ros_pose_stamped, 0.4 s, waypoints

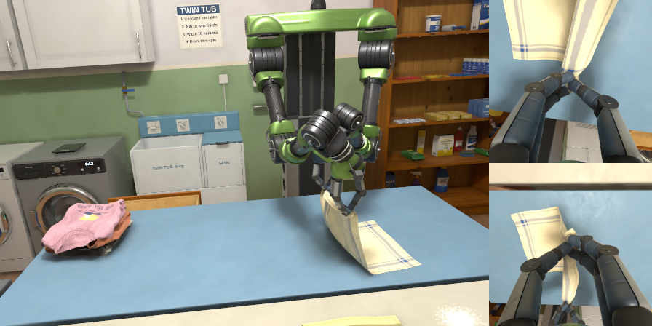R 650 -99 1038, 4 3 -100, 9 -100 -3, 0, tips 0 -7 146, 12 5 147, -12 2 147. L 432 -87 1014, 0 3 -100, 9 -100 -3, 0, tips 0 5 146, 12 -3 147, -12 -4 146. Base. Camera 1482 -430 1458, -95 7 -31, 9 99 -6
right_pose: {position: {x: 0.6500, y: -0.0986, z: 1.0381}, orientation: {x: -0.999, y: -0.043, z: -0.019, w: 0.015}}
right_gripper: {position: 0.0000}
right_thumb: {thumb_x: 0.0000, thumb_y: -0.0068, thumb_z: 0.1455}
right_index: {index_x: 0.0115, index_y: 0.0051, index_z: 0.1467}
right_middle: {middle_x: -0.0115, middle_y: 0.0018, middle_z: 0.1467}
left_pose: {position: {x: 0.4320, y: -0.0866, z: 1.0137}, orientation: {x: -0.999, y: -0.043, z: 0.000, w: 0.013}}
left_gripper: {position: 0.0000}
left_thumb: {thumb_x: 0.0000, thumb_y: 0.0049, thumb_z: 0.1458}
left_index: {index_x: 0.0115, index_y: -0.0034, index_z: 0.1472}
left_middle: {middle_x: -0.0115, middle_y: -0.0043, middle_z: 0.1465}
base: {forward: 0.0000, left: 0.0000, turn_left: 0.000}

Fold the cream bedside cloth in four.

right_pose: {position: {x: 0.6518, y: -0.0961, z: 1.0176}, orientation: {x: -0.999, y: -0.043, z: -0.023, w: 0.014}}
right_gripper: {position: 0.0004}
right_thumb: {thumb_x: 0.0000, thumb_y: 0.0213, thumb_z: 0.1279}
right_index: {index_x: 0.0115, index_y: -0.0165, index_z: 0.1351}
right_middle: {middle_x: -0.0115, middle_y: -0.0199, middle_z: 0.1340}
left_pose: {position: {x: 0.4320, y: -0.0908, z: 0.9979}, orientation: {x: -0.999, y: -0.042, z: 0.001, w: 0.016}}
left_gripper: {position: 0.0005}
left_thumb: {thumb_x: 0.0000, thumb_y: -0.0236, thumb_z: 0.1274}
left_index: {index_x: 0.0115, index_y: 0.0200, index_z: 0.1341}
left_middle: {middle_x: -0.0115, middle_y: 0.0165, middle_z: 0.1351}
base: {forward: 0.0000, left: 0.0001, turn_left: 0.000}
